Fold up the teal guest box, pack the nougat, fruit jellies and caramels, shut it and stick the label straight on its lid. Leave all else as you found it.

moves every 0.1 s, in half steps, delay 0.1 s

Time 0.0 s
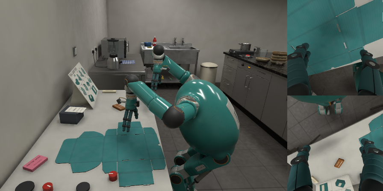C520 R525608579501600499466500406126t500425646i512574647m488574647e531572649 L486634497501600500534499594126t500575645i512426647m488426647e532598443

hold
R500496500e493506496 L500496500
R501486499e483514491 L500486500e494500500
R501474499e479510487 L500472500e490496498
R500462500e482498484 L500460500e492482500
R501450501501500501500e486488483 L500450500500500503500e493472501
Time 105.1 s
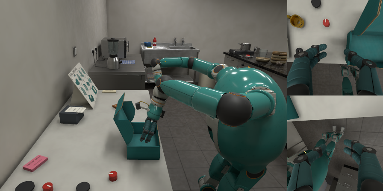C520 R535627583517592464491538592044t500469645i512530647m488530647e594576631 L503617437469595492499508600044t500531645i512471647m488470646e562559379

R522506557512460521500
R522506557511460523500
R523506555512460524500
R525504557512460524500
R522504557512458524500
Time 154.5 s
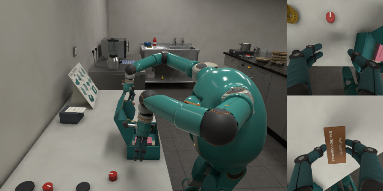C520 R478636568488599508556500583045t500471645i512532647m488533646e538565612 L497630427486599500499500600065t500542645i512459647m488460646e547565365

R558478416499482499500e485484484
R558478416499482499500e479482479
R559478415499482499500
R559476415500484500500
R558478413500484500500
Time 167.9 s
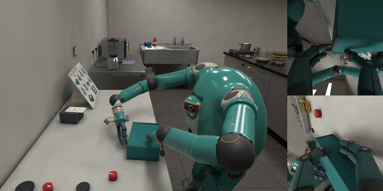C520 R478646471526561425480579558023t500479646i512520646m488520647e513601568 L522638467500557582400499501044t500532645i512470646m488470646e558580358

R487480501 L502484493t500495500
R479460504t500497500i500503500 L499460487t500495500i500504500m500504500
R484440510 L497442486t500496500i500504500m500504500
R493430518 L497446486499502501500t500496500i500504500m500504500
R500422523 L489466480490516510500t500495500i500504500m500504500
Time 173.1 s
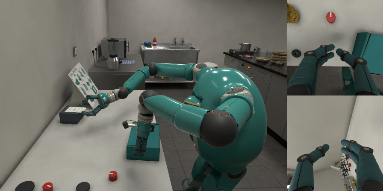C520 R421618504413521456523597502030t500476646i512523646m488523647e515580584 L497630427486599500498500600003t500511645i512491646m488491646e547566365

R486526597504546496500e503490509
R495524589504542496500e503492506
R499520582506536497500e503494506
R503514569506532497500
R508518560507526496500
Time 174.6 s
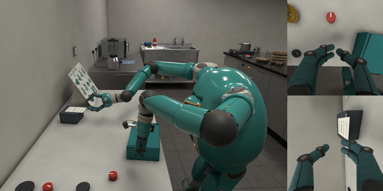C520 R419630542403524510524597498030t500476646i512523646m488523647e516583587 L497630426486599500498500600003t500511645i512491646m488491646e548566365

R478560535501500516500
R473542524501500510500
R466524514501500504500
R462510507
R465506504
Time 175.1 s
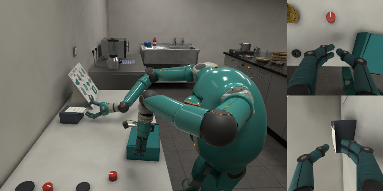C520 R411642549401514510514599499030t500476646i512523646m488523647e516594583 L497629427486599500498500600003t500511645i512491646m488491646e548566365

R477502503
hold
hold
hold
Rt500505500i500496500m500496500
Rm500495500
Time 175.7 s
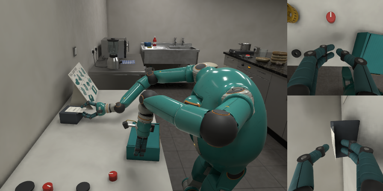C520 R407642549402514510514599499030t500476646i512523646m488523647e515595581 L497630427486599500498500600003t500511645i512491646m488491646e548566365

Rt500505500i500496500m500495500
Rt500505500i500495500m500495500
Rt500505500m500495500
Rt500505500i500496500m500495500
Rt500505500i500495500m500495500
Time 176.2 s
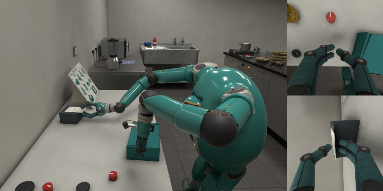C520 R407642549402514510514599499015t500484646i512517646m488516647e515595581 L497630427486599500498500600003t500511645i512490646m488491646e548566365

Rt500505500m500495500
Rt500505500i500495500m500495500
Rt500505500i500495500m500495500
Rt500505500i500495500m500495500
Rt500500499i500495500m500495500
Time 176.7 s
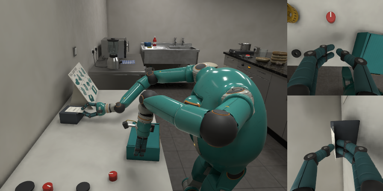C520 R407642549401514510514599499002t500490646i512510647m488509647e515595581 L497630427486599500498500600003t500511645i512491646m488491646e548566365

Rt500499500i500495500m500496500
Rt500504498i500499499m500498499
R500500500t500510496i500496497m500496497
Rt500515494i500494496m500493496
Rt500514494i500493497m500491496
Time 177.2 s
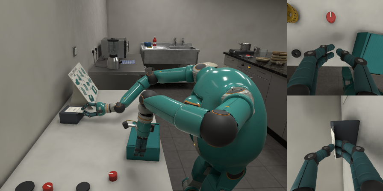C520 R407642549401514510514599499000t500492645i512506646m488506646e515595581 L497630427486599500498500600003t500511645i512491646m488491646e548566365

R504500499m500491496
R518498499
R535492496i500492496
R550482494t500511495m500490495e508476531
R550466496i500490495e508468531
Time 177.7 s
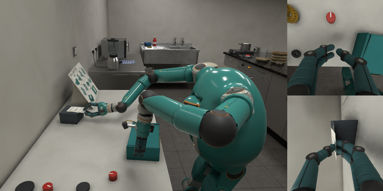C520 R414640548402515510515599499000t500494645i512507646m488507647e517592585 L497630427486599500498500600003t500511645i512490646m488491646e547566365

R541452496e509462533
R535438496499500501500e511456531
R527420496
R518410499
R510444499
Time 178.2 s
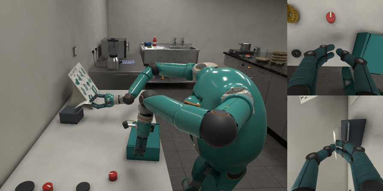C520 R423622548402514510514599498000t500494645i512507646m488507647e520579594 L497629427486599500498500600003t500511645i512490646m488491646e548566365

hold
hold
hold
R518494461501496501500
R536490423500490500500
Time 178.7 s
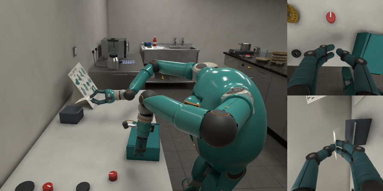C520 R425619544401514509514599499000t500494645i512507646m488507647e520578593 L497630427486599500498500600003t500511645i512490646m488491646e547566365

R542490409500488500500
R539490411501490499500e481494466
R539490409500490497500e478492460
R539488409499490499500e479496459
R542490409500490500500e479500456
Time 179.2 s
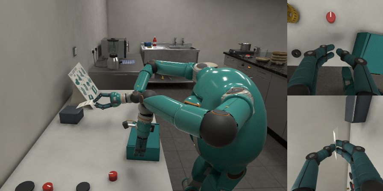C520 R436616519401516498516599500000t500494645i512507646m488507647e514577584 L497630427486599500498500600003t500511645i512490646m488491646e547566365

R542486409500488500500t500509495m500489494e482500453
R541490410499488499500e482500450
R541488410499490499500
R542492411501490499500
R541490410501488499500
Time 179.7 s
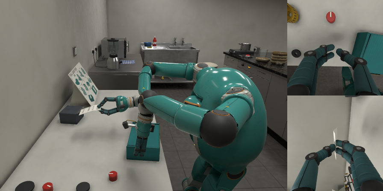C520 R447613494402516488516599502000t500494645i512507646m488506646e509577569 L497630427486599500498500600003t500511645i512490646m488491646e547566365

R541488410500488500500
R542490411500490500500
R542490411500490497500
R538490416499490499500
R523494449500492500500
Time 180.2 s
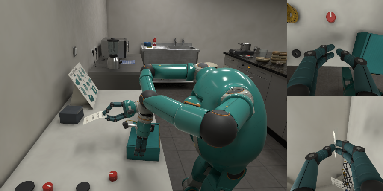C520 R458610469404517478517599504000t500494645i512507646m488506646e507578552 L497630426486599500498500600003t500511645i512490646m488491646e547566365

hold
R500500500
R500500500
hold
B494502495
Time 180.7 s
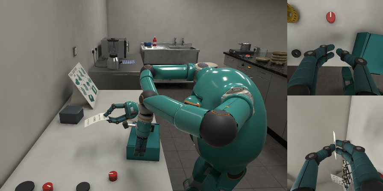C520 R459610467404517477517598505000t500494645i512507646m488506646e507578550 L497630427486599500498500600003t500511645i512490646m488491646e547566365

B483506487
B470510478
B459514470
B451518463
L501500499500500500500 B445520458
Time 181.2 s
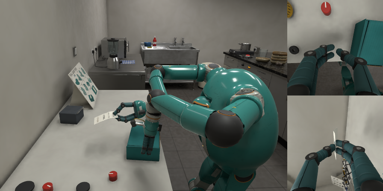C520 R475610474403517485517598503000t500494645i512507646m488506646e530578553 L509629430486599501507500600003t500511645i512490646m488491646e553566364

B443521456
R500500500500502500500 B442521456
Rt500509496i500489494m500490495 B444521457
B449519461
B456516467
